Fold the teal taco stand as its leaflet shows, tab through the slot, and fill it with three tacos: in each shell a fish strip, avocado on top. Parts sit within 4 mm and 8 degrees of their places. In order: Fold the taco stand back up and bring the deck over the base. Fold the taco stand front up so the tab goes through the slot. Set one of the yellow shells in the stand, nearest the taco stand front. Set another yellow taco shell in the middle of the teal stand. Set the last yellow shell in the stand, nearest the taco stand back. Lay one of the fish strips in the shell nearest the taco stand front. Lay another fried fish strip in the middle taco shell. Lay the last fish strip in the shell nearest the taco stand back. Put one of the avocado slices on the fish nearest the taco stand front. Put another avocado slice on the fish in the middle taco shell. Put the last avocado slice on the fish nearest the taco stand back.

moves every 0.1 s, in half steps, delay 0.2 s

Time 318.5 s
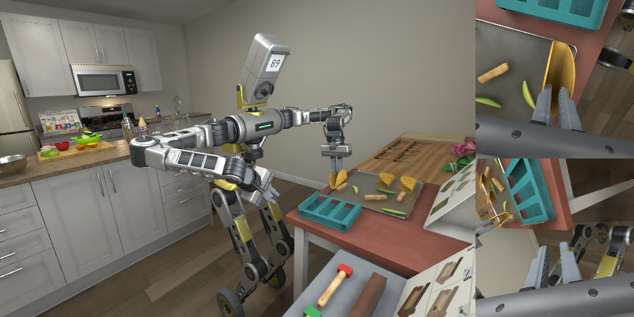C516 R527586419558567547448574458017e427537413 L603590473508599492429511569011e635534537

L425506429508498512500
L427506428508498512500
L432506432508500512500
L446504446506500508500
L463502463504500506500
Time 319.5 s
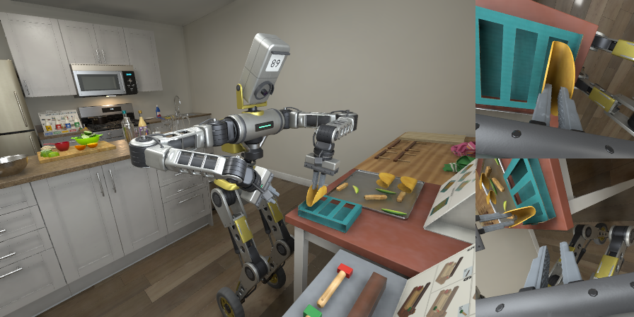C516 R527586419558567547448574458017e427537413 L571592443491599508428488568011e619538496

L502514498502502502500
L504530498506502506500
L502540500506502504500
L500540500
L498532500
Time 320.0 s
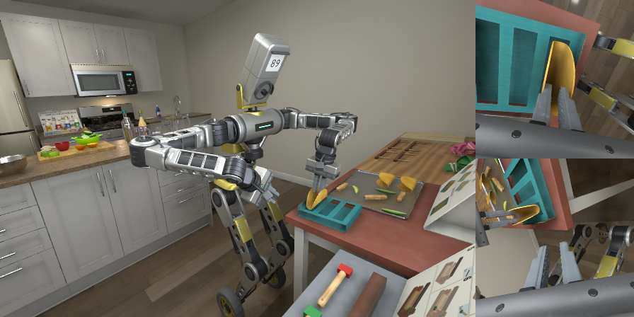C516 R527586419558567547448574458017e427537413 L571595443489599511429485569011e619540496

L500520500
L500510500
hold
hold
L500500500500500500494
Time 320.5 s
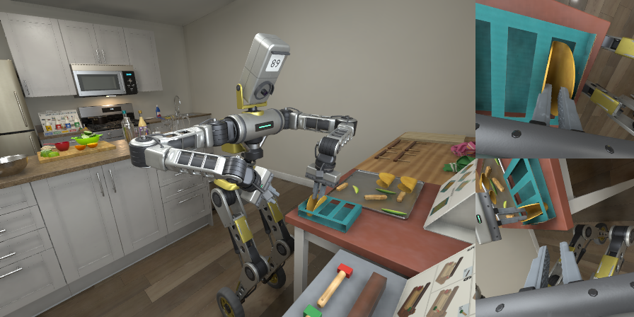C516 R527586419558567547448574458017e427537413 L571603443489599512429484569011e618543495

L500500500500500500494
hold
hold
L500496500
L500478500
L504460502
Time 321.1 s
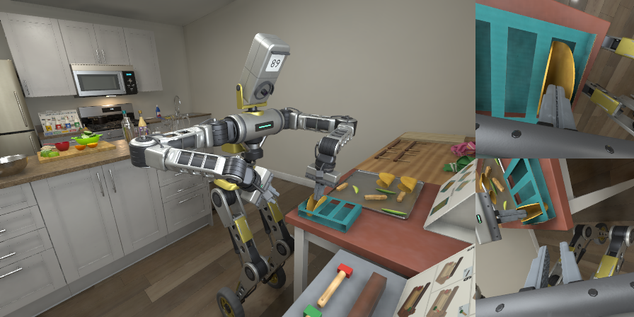C516 R527586419558567547448574458017e427537413 L571603443489599512429484569000e618544495

L525460517
L549468534
L572482550498500500500e544480567
L584494559498502498500e547488582
L588498563496502496500e543494591
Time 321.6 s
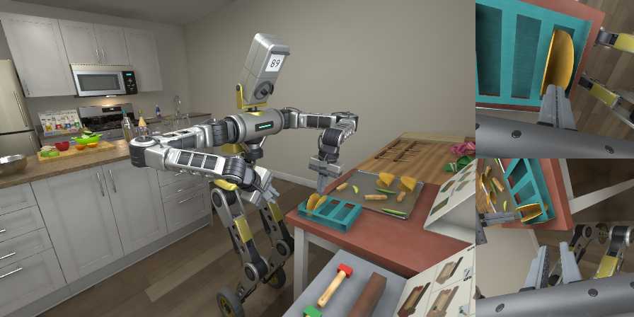C516 R527586419558567547448574458017e427537413 L577594447489599512429484569000e622539500

L590502561494500492500
L590504559492500490500
L590506559488502488500
L592510559485500484500
L592510559485500484500
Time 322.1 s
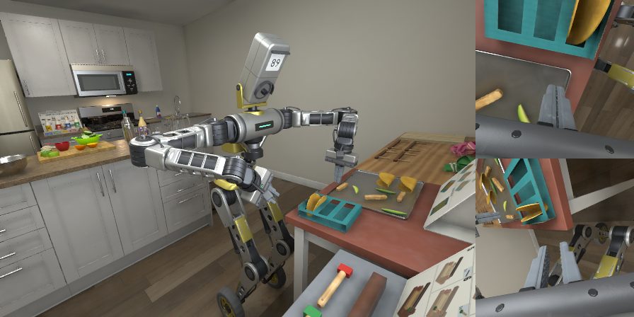C516 R527586419558567547448574458017e427537413 L601594463494600506429492570000e633537526

L590510557485502484500
L592508557483500483500
L594508557477500477500
L594508555471500471500
L594506553467500469500
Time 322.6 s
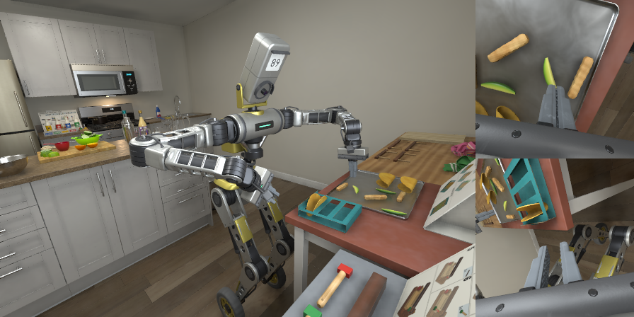C516 R527586419558567547448574458017e427537413 L626596480509599491430513570000e633538556

L594504553467500467500
L590502551467500467500
L582502547469502469500
L561500536477502477500
L541500525483500485500
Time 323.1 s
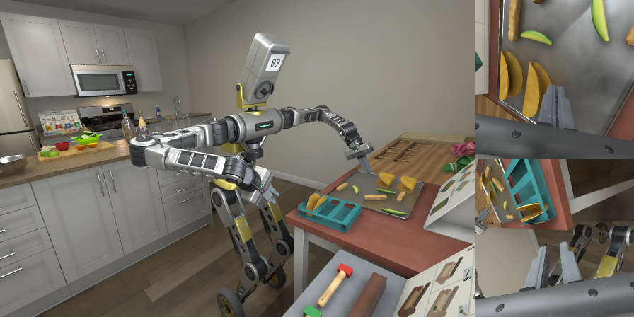C516 R527586419558567547448574458017e427537413 L651598495537585463440552561000e621537585

L520500511
L506500502498500498500
hold
L500500500
L500502500
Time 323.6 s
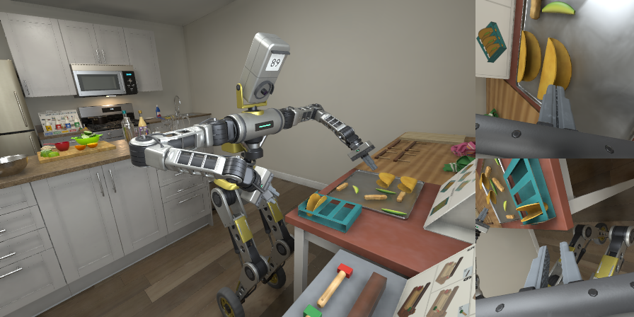C516 R527586419558567547448574458017e427537413 L661598501547574452448567553000e614535593

L500518498
L502536494500498500500
L510542488
L515538481
L519528479
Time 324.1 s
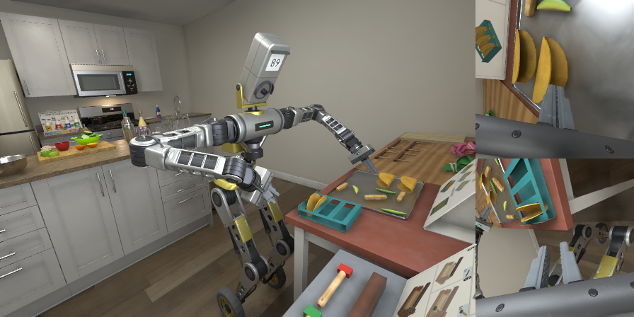C516 R527586419558567547448574458017e427537413 L662603500547574453448567553000e616536591

L519514479
L515498483
L514488488
L512484488
L512486488
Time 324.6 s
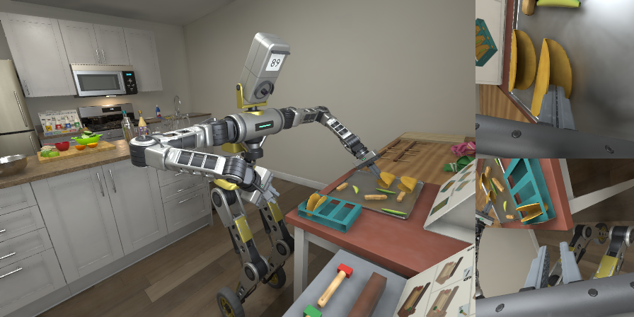C516 R527586419558567547448574458017e427537413 L667607495547574453448567553000e621538585

L508490492
hold
hold
hold
hold
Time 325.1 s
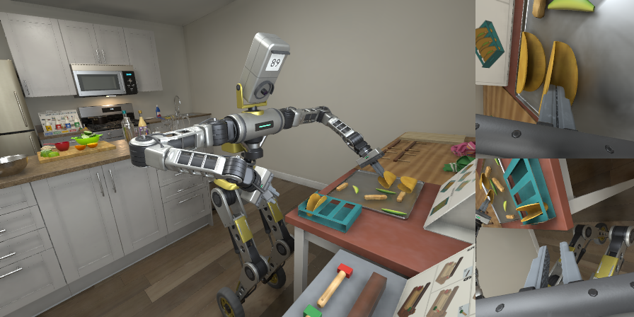C516 R527586419558567547448574458017e427537413 L668605493547574453448567553000e622539583

L500500500500500500513
hold
hold
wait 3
L500484500
L498470500
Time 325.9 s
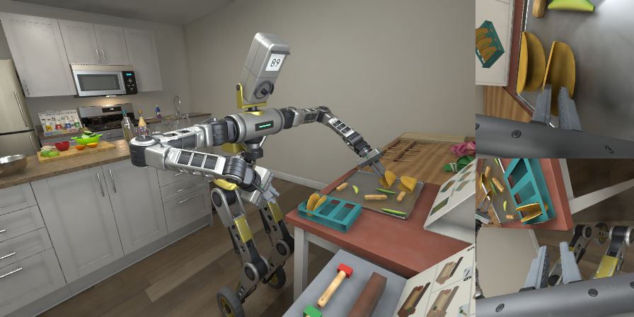C516 R527586419558567547448574458017e427537413 L669605493547574453448567553011e622539583

L492464496504500504500
L484464491510498510500
L465470477517498519500
L447472468523500525500e530494453
Re500498500 L429472458527500525500e534490439
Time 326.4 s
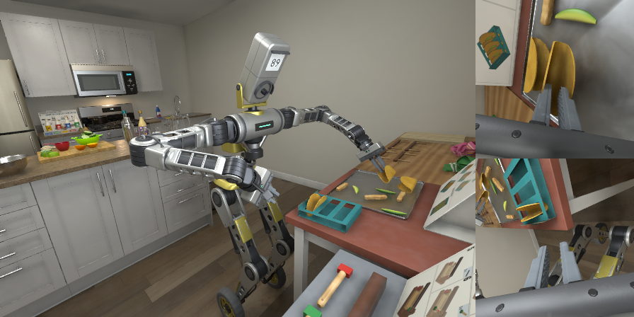C516 R527586419558567547448574458017e427537413 L666597491544579457444561556011e622538583

L418472453525500521500e536490429
L412484453521500519500e531494425
L408492453517500517500e527494423
L406498453517500517500e523494417
Re500500500 L406500451517498515500e517492411
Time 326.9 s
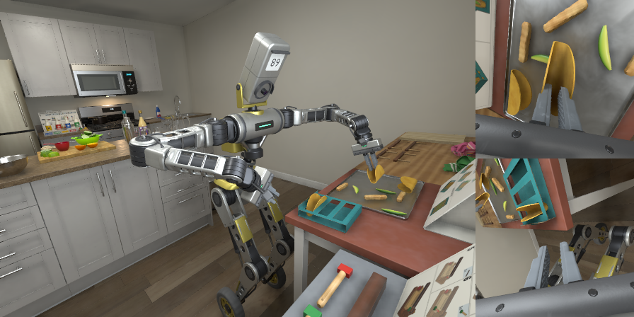C516 R527586419558567547448574458017e427537413 L645591479525594476433535566011e630536567

L406500451515498516500e511490408
L406498451512500514500
L408498451512500514500
L408500451512500514500
L412502445512500514500
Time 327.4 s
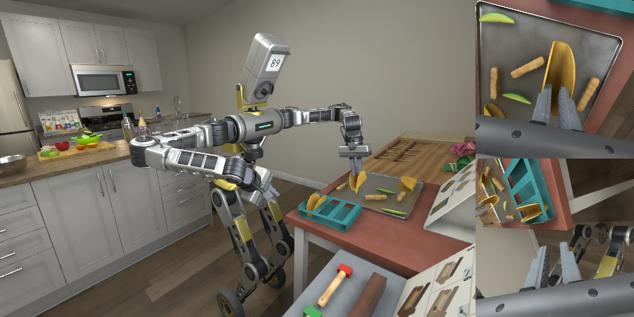C516 R527586419558567547448574458017e427537413 L619590465511599489429515569011e635534542

L416502439512498514500
L420504433510498512500
L425506429510500512500
L427506428510500512500
L432506432508500510500
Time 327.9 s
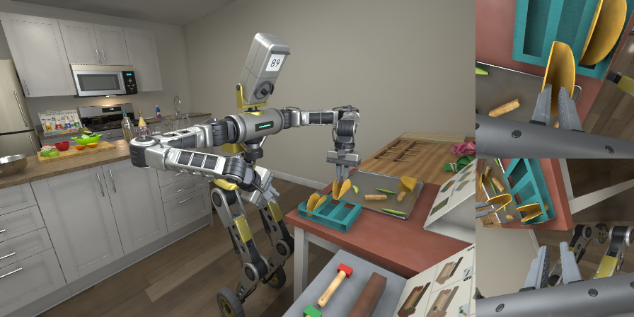C516 R527586419558567547448574458017e427537413 L595591449499600501428498569011e630535515

L444504446506500508500
L461504461504500506500
L481502481
L494500494
hold
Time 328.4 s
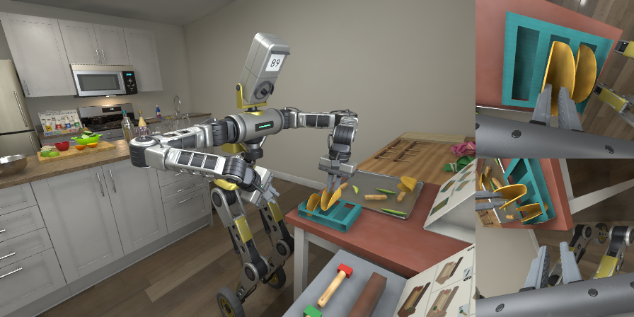C516 R527586419558567547448574458017e427537413 L580592434491599509428487569011e618537494

hold
L502516500502500502500
L500532500
L498542500502502502500
L500540500
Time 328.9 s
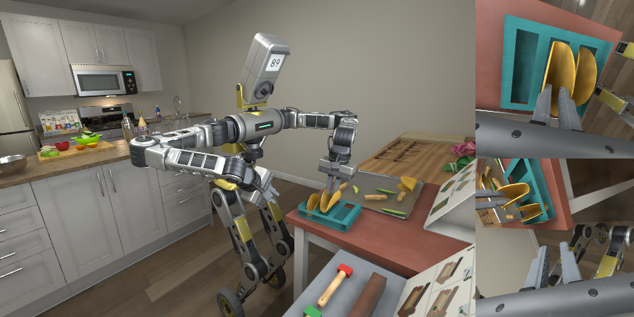C516 R527586419558567547448574458017e427537413 L580594433490599509428486568011e617538493

L500532500
L500520500
L500510500
hold
hold
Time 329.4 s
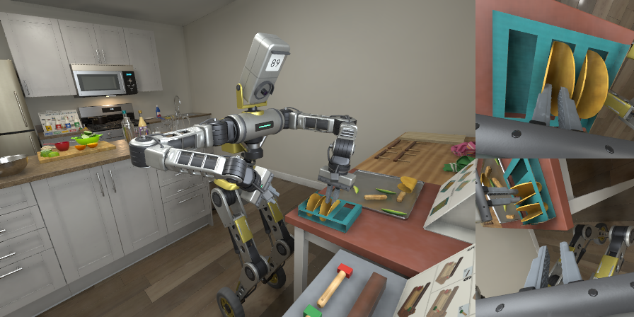C516 R527586419558567547448574458017e427537413 L580603433490599510429486569011e616543493

L500500500500500500494
L500500500500500500494
hold
hold
L500488500
L500466502
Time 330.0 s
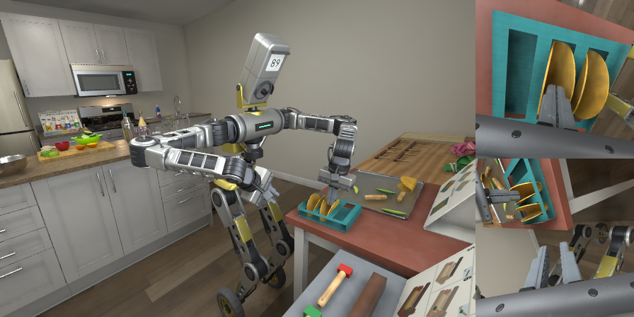C516 R527586419558567547448574458017e427537413 L580603433490599510429486569001e616543493

L514456510
L539464523
L565476538498500500500
L584488549498500498500
L592496555498500496500e545488574
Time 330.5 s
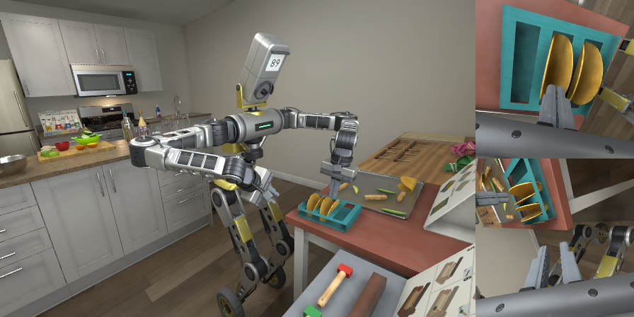C516 R527586419558567547448574458017e427537413 L584595436490599510429486569001e619539496

L594500555496500496500e541490581
L596502553492502492500e535494581
L596506553490502488500
L596508553488500486500
L598510553486500486500
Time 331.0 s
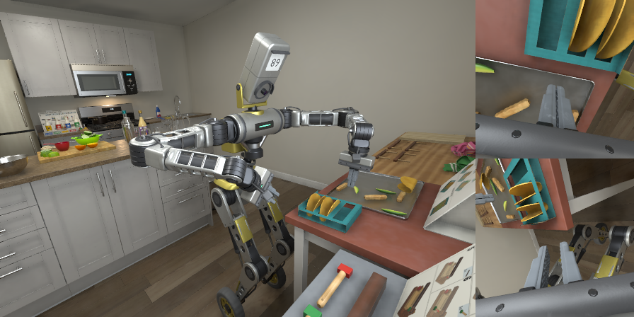C516 R527586419558567547448574458017e427537413 L609594450494600505429492570001e631537517

L598510553485500484500
L596510551485500484500
L596510551481502481500
L600508549475502475500
L600506549471500471500
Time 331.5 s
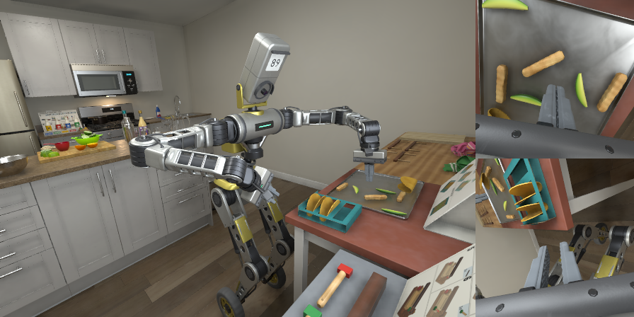C516 R527586419558567547448574458017e427537413 L635596465508599492429511570001e635537542

L600506549467500467500
L598504547467500467500
L594502545467500469500
L579500537473500473500
L557500526481500481500
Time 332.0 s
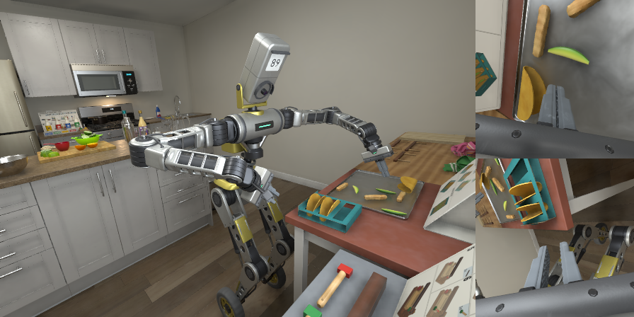C516 R527586419558567547448574458017e427537413 L663598479534587465438549562001e630539568

L533500515488500488500
L512502508
hold
hold
L500518496
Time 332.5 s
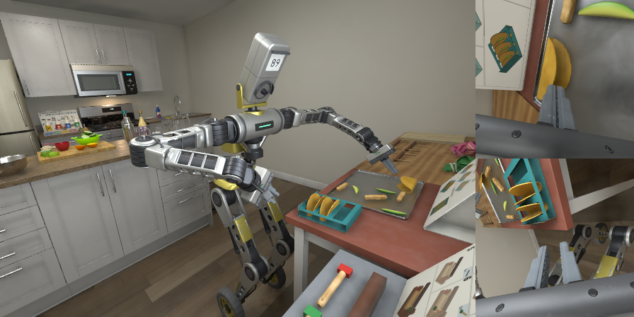C516 R527586419558567547448574458017e427537413 L676598486547574452448567553001e625540577

L504534494
L512542488
L517538481e515504469
L517526479e513504470
L519508479
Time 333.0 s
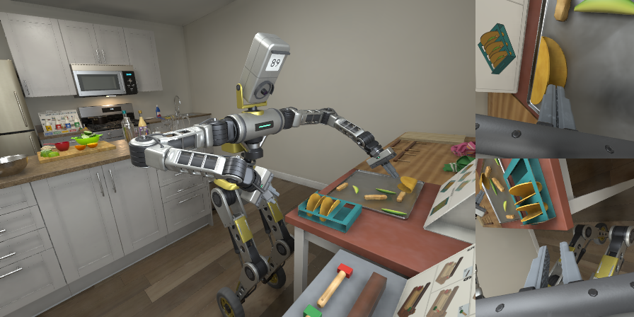C516 R527586419558567547448574458017e427537413 L677604484547574452448567553001e627541575

L516500485
L514488486
L514484488
L512486488
L506492494
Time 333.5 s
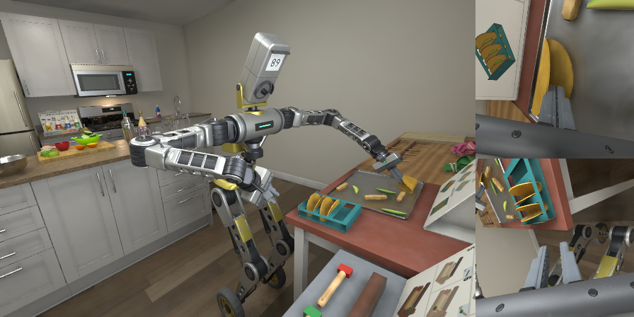C516 R527586419558567547448574458017e427537413 L682607480547574452448567553001e629542568

L502496498
hold
hold
L500500500500500500512
hold
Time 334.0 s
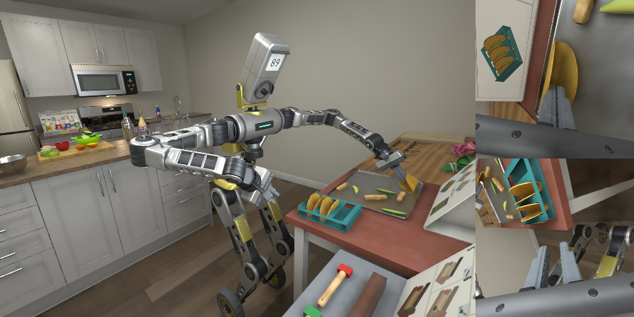C516 R527586419558567547448574458017e427537413 L684605478547574452448567553001e630542567

hold
hold
hold
hold
L500484500
L498468500
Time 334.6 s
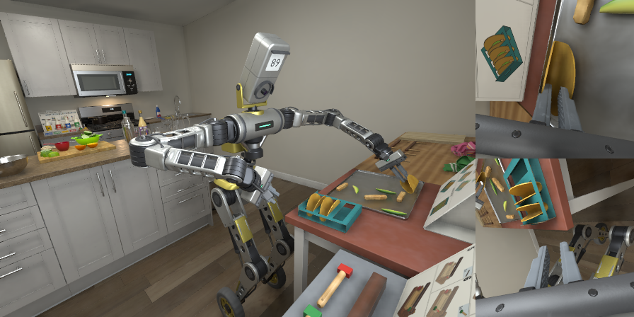C516 R527586419558567547448574458017e427537413 L684605478547574452448567553011e630542567

L490462496504500504500
L480466491510500510500
L461470479519500517500
L441472470525498525500
L423470463527498525500
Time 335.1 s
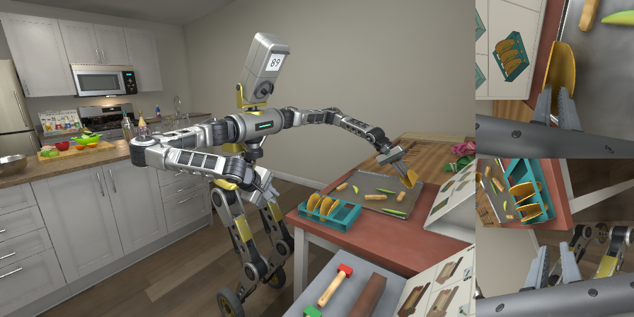C516 R527586419558567547448574458017e427537413 L681598477544578455445563555011e630540567

Re500502500 L413472459525500523500e514478439
L405484461521500519500
L401494461517498517500
L399500463517498517500
L401500463517500515500
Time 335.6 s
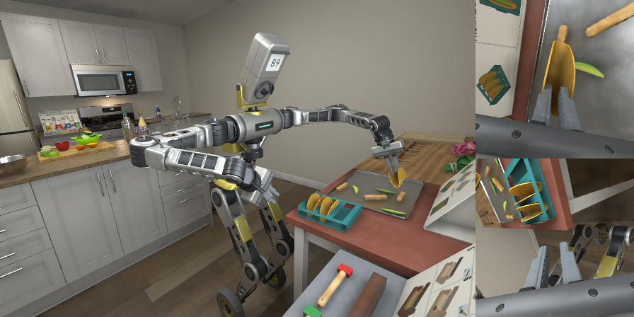C516 R527586419558567547448574458017e427537413 L660591467526593474434536566011e634535552

L401498461514500514500
L399498461512500514500
L399498461512500514500e492492430
L401500461512500514500e485490422
Re498502500 L406500453512498514500
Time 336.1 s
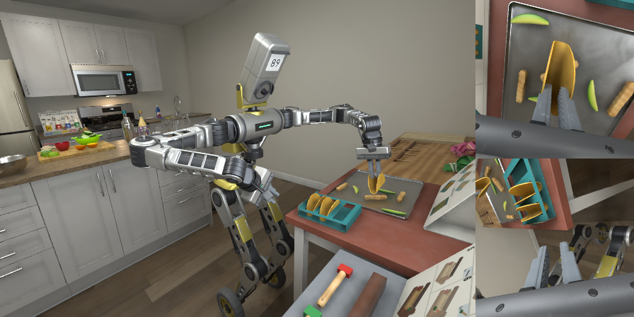C516 R527586419558567547448574458017e427537413 L635590457514598487430519569011e634534534

L412502445512498514500
L418504435510500512500
L423508429510500512500
L425506427510500512500
L430506430508500510500
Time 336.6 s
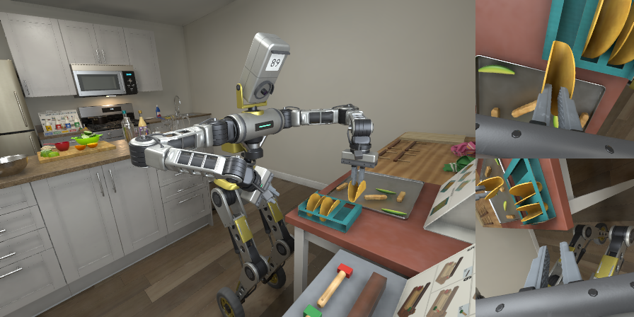C516 R527586419558567547448574458017e427537413 L607591442500600500428500569011e628533511

L444504444506500508500
L461504461504500506500
L479502481
hold
L500500500
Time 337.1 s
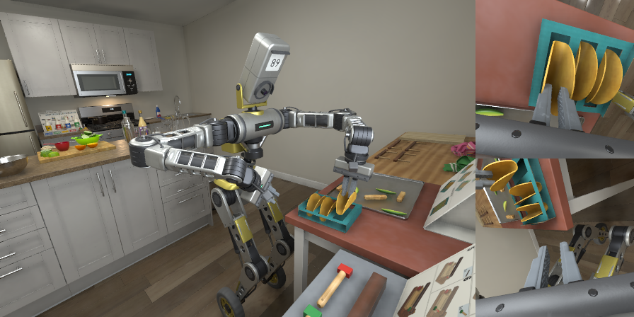C516 R527586419558567547448574458017e427537413 L590592425491599508428488569011e614536490

hold
L502502500
L502516500502500502500
L502532502504500504500
L500540502504500502500
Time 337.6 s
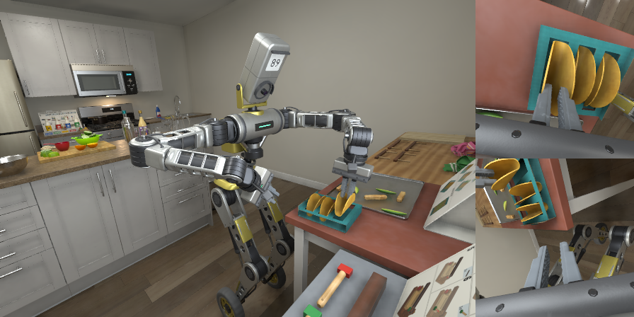C516 R527586419558567547448574458017e427537413 L590592424491599508428488569011e614536489

L500540500
L500532500
L502520500
L502510500
L500502500
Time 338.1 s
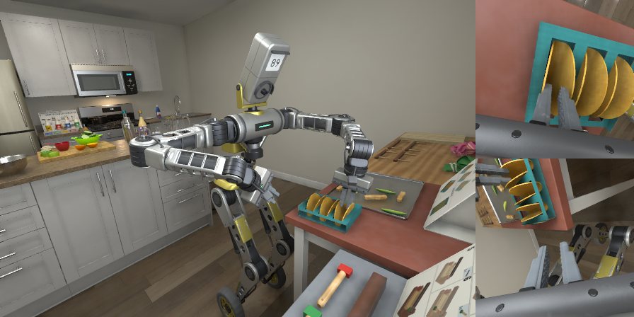C516 R527586419558567547448574458017e427537413 L590602425490599511429485569011e612541489

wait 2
L500500500500500500494
L500500500500500500494
L500500500500500500495
hold
L500492500
